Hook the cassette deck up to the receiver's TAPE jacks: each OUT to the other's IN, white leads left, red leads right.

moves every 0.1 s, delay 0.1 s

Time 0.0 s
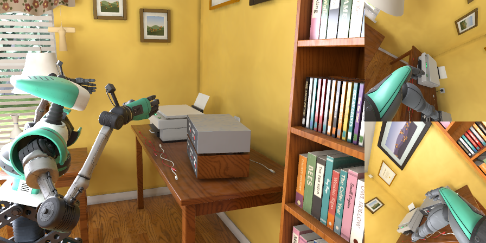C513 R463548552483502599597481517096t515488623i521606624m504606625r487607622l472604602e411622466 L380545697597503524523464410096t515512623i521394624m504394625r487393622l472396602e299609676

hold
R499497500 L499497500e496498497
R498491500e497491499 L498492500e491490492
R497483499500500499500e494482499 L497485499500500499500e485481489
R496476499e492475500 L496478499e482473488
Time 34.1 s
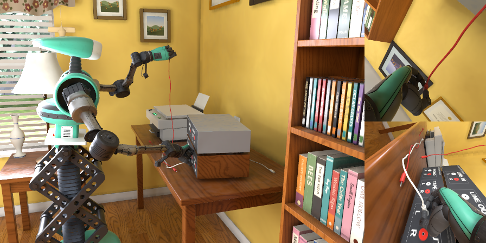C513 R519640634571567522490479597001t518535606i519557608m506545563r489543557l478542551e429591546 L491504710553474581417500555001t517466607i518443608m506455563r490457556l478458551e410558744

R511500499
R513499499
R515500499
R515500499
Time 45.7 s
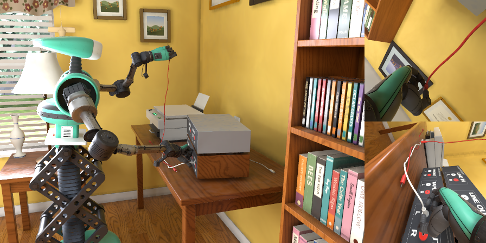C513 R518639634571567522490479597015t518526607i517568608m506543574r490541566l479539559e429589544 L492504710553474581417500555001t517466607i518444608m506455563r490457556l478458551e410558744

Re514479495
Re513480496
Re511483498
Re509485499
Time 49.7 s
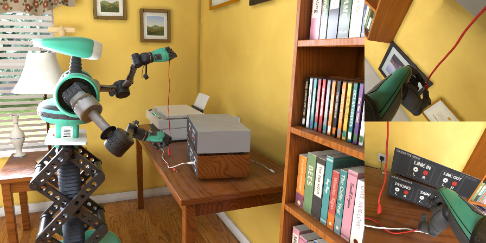C513 R481628664541583537591460491013t518527607i517566608m506543574r490540566l479539559e439596564 L492505710553474581417500555001t517466607i518444608m506455563r490457556l478458551e409559744

R490509517511514508500e481530527
R490512519511514508500e474532529
R491518520512513509500e467533531 L499500500
R491522521512514509500e463531532
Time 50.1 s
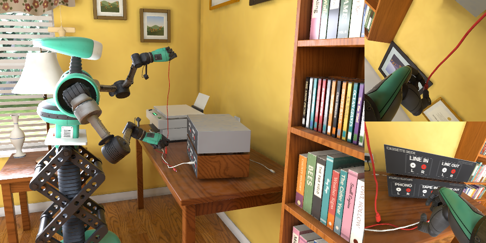C513 R477633673538581544590477464013t518527607i517566608m506543574r490540566l479539559e429609575 L492505710553474581417500555001t517466607i518444608m506455563r490457556l478458551e409559744

R492523521511513508500e463526533
R492522521511513507500 L500500500
R493519518509511506500
R494516514508509505500
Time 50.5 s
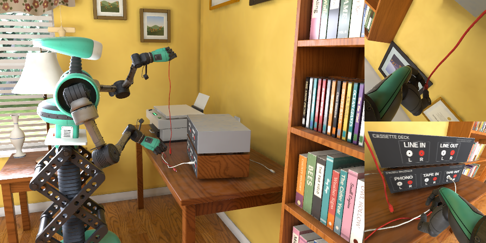C513 R474641680538578549585492448013t518527607i517566608m506543574r490540566l479539559e417616588 L492506710553474581416500555001t517466607i518444608m506455563r490457556l478458551e409559744

R496511510506506504500
R498506506504504503500
R499503503
hold
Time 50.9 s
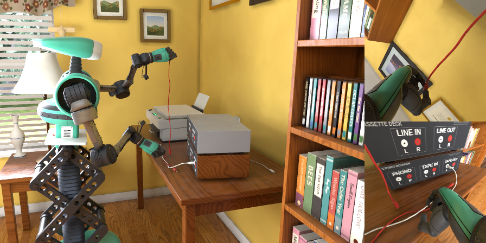C513 R473645684538577552581500441013t518527607i517566608m506543574r490540566l479539559e415617592 L492506710553474581417500555001t517466607i518444608m506455563r490457556l478458551e409559744

R499500501500500500500
hold
hold
hold
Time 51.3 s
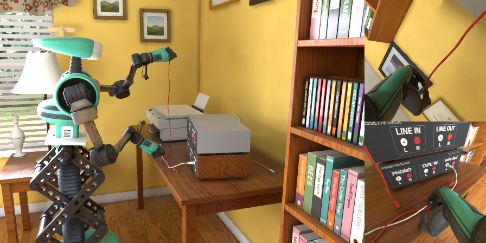C513 R473646685538577552580500441013t518527607i517566608m506543574r490540566l479539559e415617592 L492506710553474581417500555001t517466607i518444608m506455563r490457556l478458551e409559744

hold
R502501502
R504502505500500499500
R508503511501500498500
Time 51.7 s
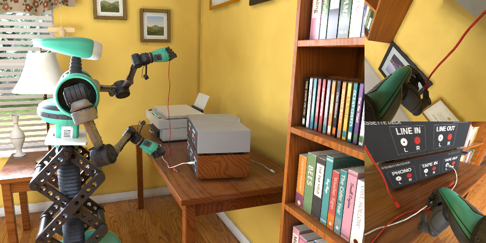C513 R474646685538576552580500441013t518527607i517566608m506543574r490540566l479539559e415617593 L492506710553474581417500555001t517466607i518444608m506455563r490457556l478458551e409559744

R511504515501500497500
R514504521502500495500
R516506523502500495500
R515505522502500495500
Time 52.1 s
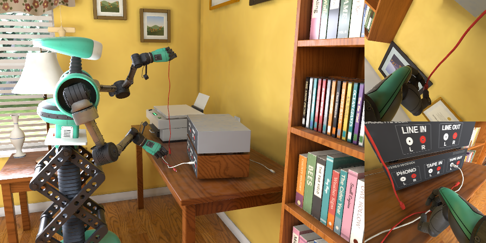C513 R480648693543573553580496440013t518527607i517566608m506543574r490540566l479539559e417616600 L492506710553474581416500555001t517466607i518444608m506455563r490457556l478458551e409559744

R513505518501500496500
R509503513501499497500
R505502508
hold
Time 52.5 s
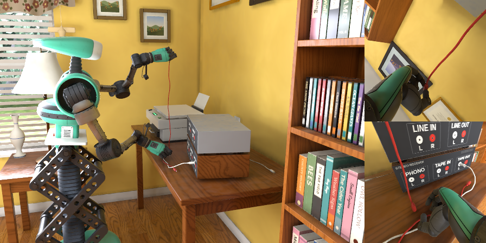C513 R484650699545570555580494441013t518527607i517566608m506543574r490540566l479539559e418614606 L492506710553474581417500555001t517466607i518444608m506455563r490457556l478458551e409559744

R501500501
hold
hold
hold
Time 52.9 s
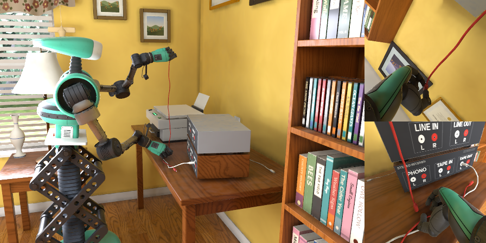C513 R484650700545570555580494441013t518527607i517566608m506543574r490540566l479539559e418614606 L492506710553474581417500555001t517466607i518444608m506455563r490457556l478458551e409559744

R501499502
R502499503
R504499506500501501500e508494507
R505499508499501502500e511492509
R507498510499500502500e511491511
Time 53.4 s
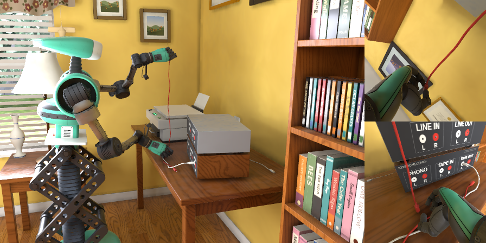C513 R486650702545571554580495440013t518527607i517566608m506543574r490540566l479539559e421612609 L492506710553474581417500555001t517466607i518444608m506455563r490457556l478458551e409559744

R506499509499500503500e509492510
R505499507e509493508
R503499504e508494505
R502499502e507495501
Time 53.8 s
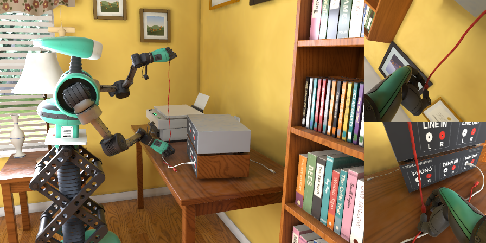C513 R488650705543573553580496440013t518527607i517566608m506543574r490540566l479539559e424609612 L492506710553474581417500555001t517466607i518444608m506455563r490457556l478458551e409559744

Re506496500
hold
hold
hold
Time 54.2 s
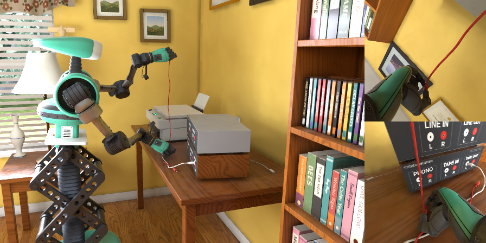C513 R488649705543573553580496440013t518527607i517566608m506543574r490540566l479539559e426608612 L492506710553474581417500555001t517466607i518444608m506455563r490457556l478458551e409559745

hold
hold
R500500500500500499500t500504500i501495500
R500500501500500498500e505498500
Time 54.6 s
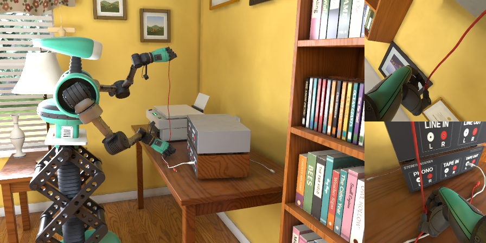C513 R488649705543573553580496440012t518528607i517566608m506543574r490540566l479539559e426608612 L492506710553474581417500555001t517466607i518444608m506455563r490457556l478458551e409559745

Ri501495500e505497499
R500500500500500499500t500503500i500495500
Ri500495500
Rt500502500i500495500
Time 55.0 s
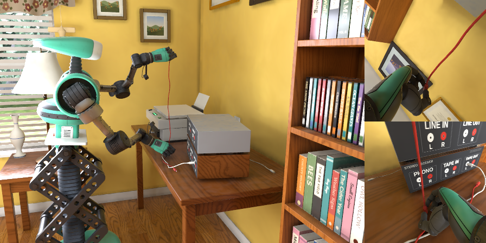C513 R488649705545572553580494440003t518533607i518558608m506543574r490540566l479539559e427608612 L492506710553474581417500555001t517466607i518444608m506455563r490457556l478458551e409559744

Rt500503500i501495500
Rt500501498i500497498r500500499
Rt501505496i501495496m500500497r500500497l500500498
Rt501508495i502493495l501500497
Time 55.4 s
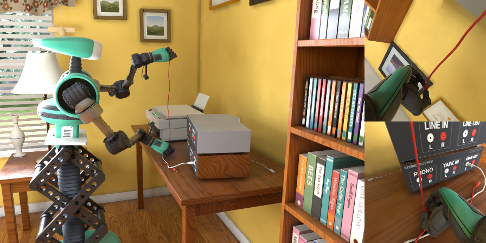C513 R488649705545572553580494440002t518533606i519556608m506543573r490540565l479539559e427608612 L492506710553474581417500555001t517466607i518444608m506455563r490457556l478458551e409559744

Rm500500497r500500497
Rt500508496i501491495m500500497r500500497l501501497
R500499500m500500497r500500497
R500497499500499500500t501509496m500500497r500500497l500500498 Lt500496498i501506496
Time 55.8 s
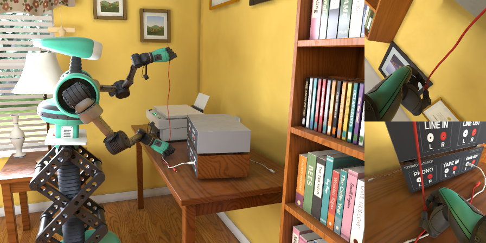C513 R488649705545572553580494440001t518534606i518557608m506543569r490540562l479540555e427608612 L492506710553474581417500555001t517466607i518444608m506455563r490457556l478458551e409559744

R499493499499499499500i502490495m500500497r500500497l500500498
R499487497497498498500 Lr500500501
R498480496496496497500m500500497r500501498l500501498 Lm500500501
R497475493494494495500
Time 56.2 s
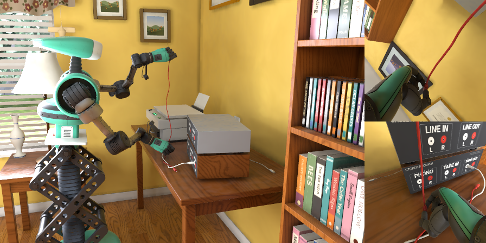C513 R488646704545572553581491443001t518534606i518556608m507544566r490540559l479540553e428608610 L492506710553474581417500555002t517466607i519444608m506455563r490457556l478458551e409559744

R496472491492493493500
R495472488489492492500m500501498r500501499l500501499e514495482
R495474485488491490500
R495477483487491489500
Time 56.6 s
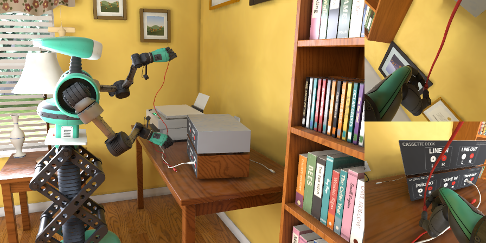C513 R485633699547574547586474455002t518534607i518556608m507544563r490541557l478541551e433606603 L492506710553474581417500555002t517466607i519444608m506455563r490457556l478458551e409559745

R495480483487491488500m500501500r499501499
R495482483488491487500e502501478
R495483483488491486500e500502477
R495484483488492485500e504498477
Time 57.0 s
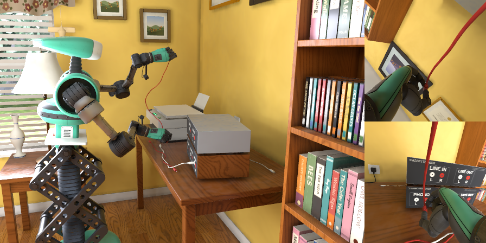C513 R484627693554574541584455471002t518534607i518556608m507545563r490542556l478541551e435606593 L492506710553474581417500555002t517466607i519444608m506455563r490457556l478458551e409559745

R496484483489492485500
R496485483490492485500
R496486483491492484500
R497486484491492483500
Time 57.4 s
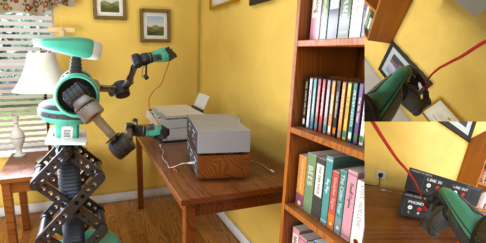C513 R482620685564567537575434489002t518534607i518556608m507545563r490542556l478541551e438603584 L492506710553474581417500555002t517466607i519444608m506455563r490457556l478458551e409559745

R498487484492492483500
R500488483492492484500 L500501501
R501489483492491484500 L499504502499501501500
R502490483493491484500e508482473 L499510504498501502500
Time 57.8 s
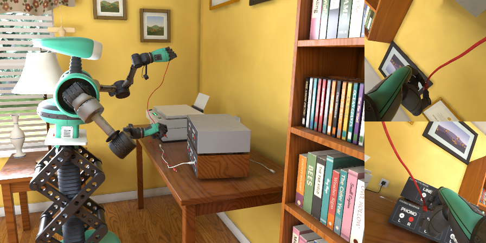C513 R482614678576554537555417507002t518534607i518556608m507545563r490542556l478541551e441598573 L492506711554475580417500555002t517466607i519444608m506455563r490457556l478458551e409560745

R503490483494490483500 L498515506497502502500
R504491483494490484500 L498523508496502503500
R505492482494489484500 L497528510494503505500
R505491482494489484500 L497535511492504506500
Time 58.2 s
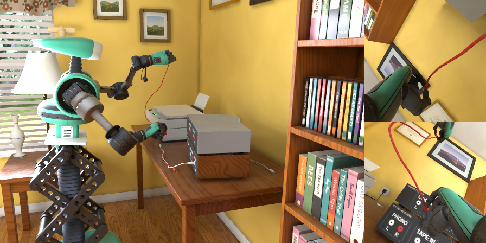C513 R484609671581539544532408522002t518534607i518556608m507545563r490542556l478541551e443590562 L491515714557482580419499558002t517466607i519444608m506455563r490457556l478458551e405565748

R505491482494488485500 L497541511491506508500
R505491482494488485500 L497548510489507509500e474517514
R506491481494487486500 L497551509488507510500
R507492480493487487500 L497554508487507511500
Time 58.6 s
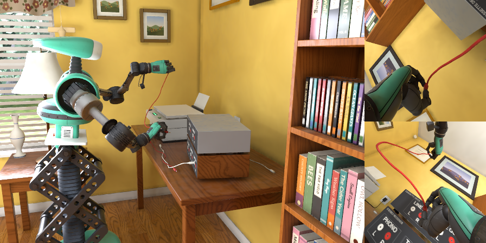C513 R485606665580527553511406532002t518534607i518556608m507545563r490542556l478541551e442581551 L490532717564498576424499564002t517466607i519444608m506455563r490457556l478458551e394572754

R507490480492486488500 L497554507487507511500i501505497
R508490479490486489500 L498554506486508511500l500500501
R509491479488487490500 L498553504486508511500
R511492479486488492500 L498554500487508511500
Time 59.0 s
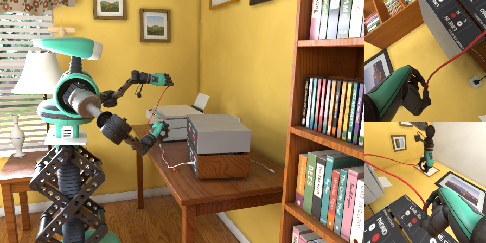C513 R488602657573522565488411544002t518534607i518556608m507545563r490542556l478541551e440570541 L489556720571522567431500572002t517466607i519444608m506455563r490457557l478458551e382578757

R513493479484490495500 L499554496487508511500
R515495479482493497500 L500553492486508512500
R515496481481496498500 L501552489486508512500i501506497
R515497484481500499500 L501552486487507511500i501505497
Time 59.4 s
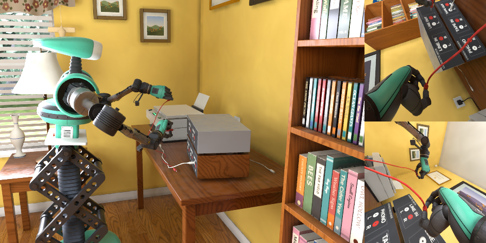C513 R493600649566533567475425561002t518534607i519556608m507545563r490542556l478541551e435561534 L489579717572545553439504579002t517466607i519444608m506455563r490457557l478458552e376582758

R515498486480502500500 L502552483487507510500
R514499488480504501500 L504546478488507509500
R514499489481506501500e496489496 L506539472491506508500i501506497
R511499492485506501500e498493498 L506528473494504505500t500494497i501507496l501500499
